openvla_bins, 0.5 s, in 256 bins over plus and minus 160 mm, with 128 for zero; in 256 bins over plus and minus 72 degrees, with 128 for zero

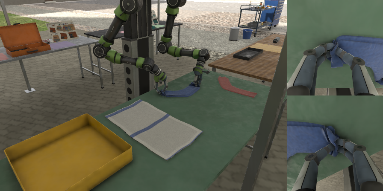R 134 -29 1515, 14 87 47, -99 15 1, 1, tips 0 -8 145, 12 10 147, -12 11 147. L 414 -85 1603, -3 92 39, -61 29 -74, 2, tips 0 7 145, 12 -12 147, -12 -12 147. Base. Camera 705, -3 -88 -47

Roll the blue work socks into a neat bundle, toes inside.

143 108 114 127 125 129 1 128 128 128 128 131 128 128 124 128 128 128 128 128 128 128 0 128 128 128 128 127 128 128 128 128 128 128 128
